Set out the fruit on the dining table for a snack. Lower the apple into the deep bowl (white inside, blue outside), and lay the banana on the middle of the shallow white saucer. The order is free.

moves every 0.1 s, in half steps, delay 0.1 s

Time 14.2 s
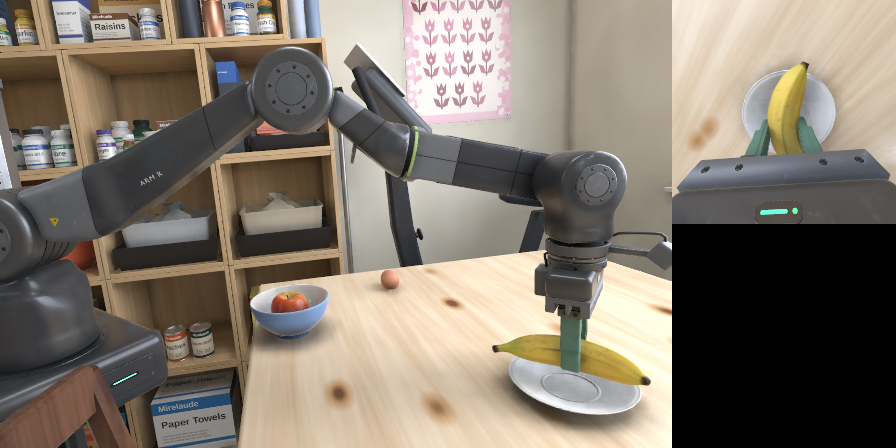C510 R572576372500600500437500422037e487482388

R498522501500500500517
R498510501
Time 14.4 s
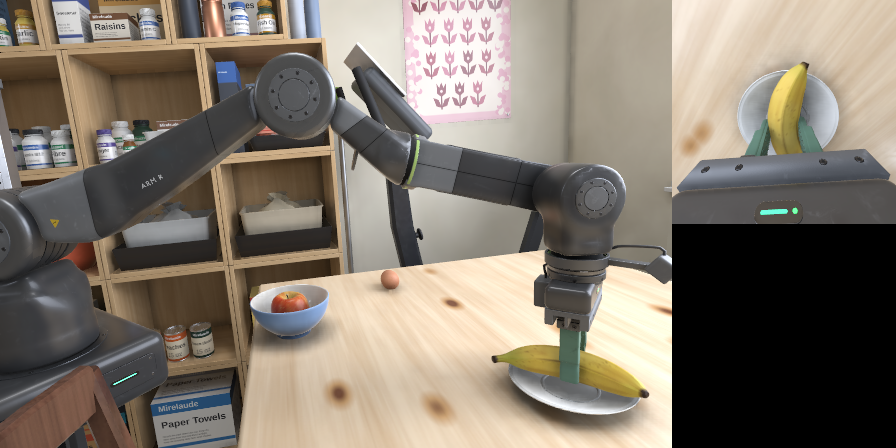C510 R572580372500600500437500422037e488484388

R497500499
hold
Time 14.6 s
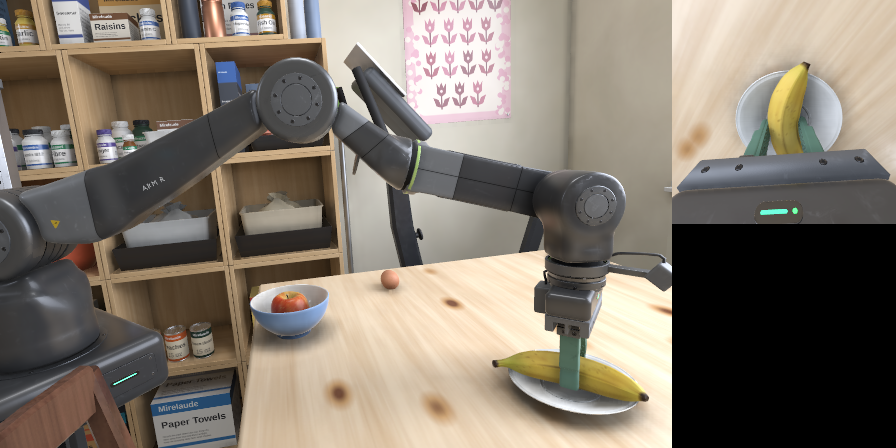C510 R572581372500600500437500422049e488485388

hold
hold
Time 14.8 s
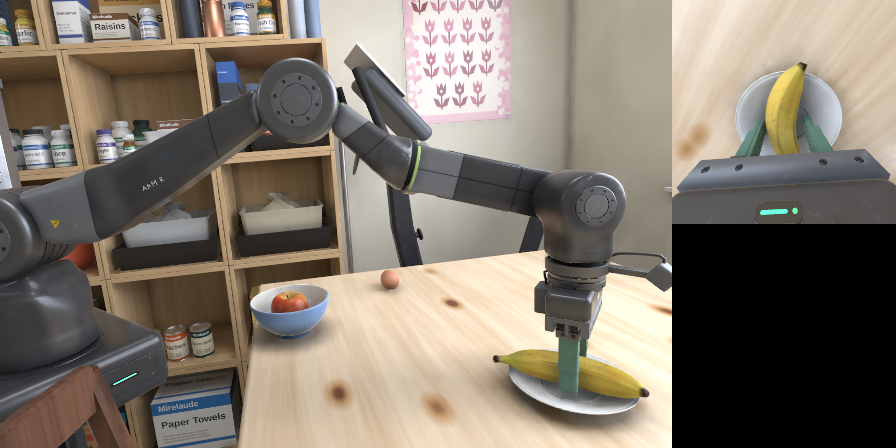C510 R572581372500600500437500422054e488485388

R498474501
R498446501500500500540
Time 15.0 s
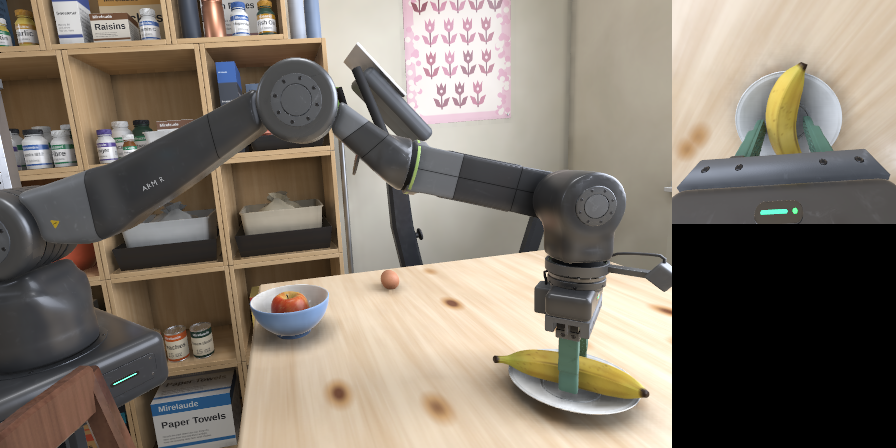C510 R572581372500600500437500422054e488485388

R497420499500500500540
R494406500500500500540
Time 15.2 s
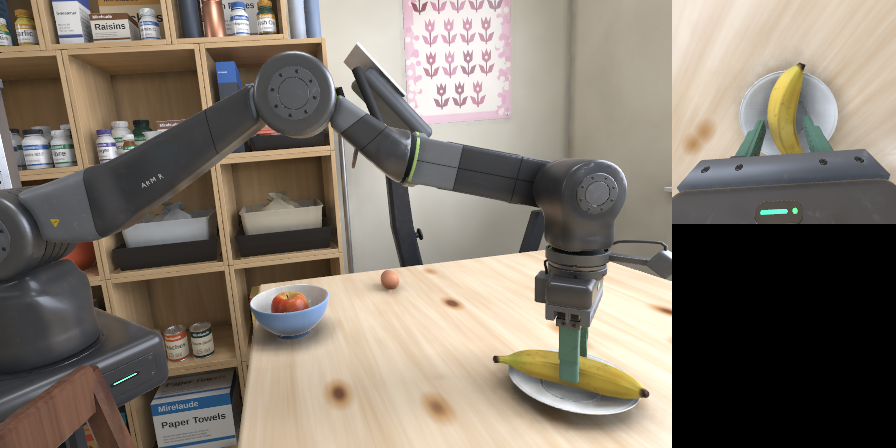C510 R572576372500600500437500422054e487482388

R483402500500500500540
R469412503500500500540
